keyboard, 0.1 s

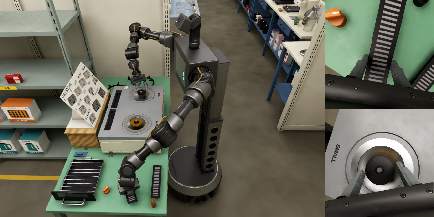R -202 1067 1450, 19 91 -37, -89 0 -46, 75. L -232 1222 708, -11 96 27, 93 0 37, 53. Base. Camera 2120, -2 65 76, 100 4 0

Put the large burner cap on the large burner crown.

R> a1 r8 w2 z5 L> x10
